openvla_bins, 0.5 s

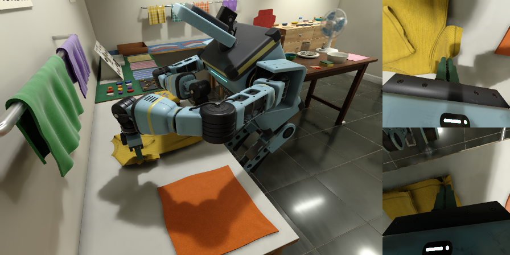R 56 24 916, 10 89 45, 33 40 -86, 4. L -201 110 767, 6 82 57, 33 52 -79, 4. Base. Camera 1349, -5 -82 -56

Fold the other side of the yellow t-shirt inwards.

125 115 129 112 131 125 0 118 98 136 128 128 128 9 128 128 128
